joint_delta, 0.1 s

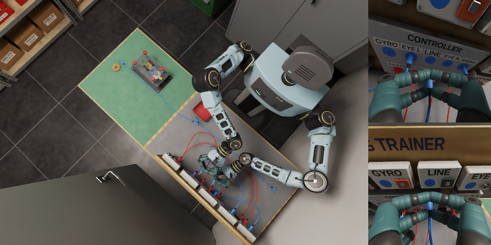R joints 120 8 -122 101 48 -68 -158, 598 9 1124, 88 -2 -47, -2 -100 0, 0, tips 19 -4 107, 19 4 107, -19 9 109, -19 -9 110. L joints 102 35 -129 112 10 -58 -139, 596 111 1001, 88 -12 -46, 1 -97 26, 0, tips 19 4 107, 19 -4 107, -19 -9 109, -19 9 109. Torso joints 754. Base. Camera 601 -111 2213, -11 -10 -99, -68 73 0

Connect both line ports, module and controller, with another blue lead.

R485496491477486517498500t500515484i500478474m500475469r500525469 L468502523467490517483500t500485485i500521474m500525470r500475470 T502 B500500500
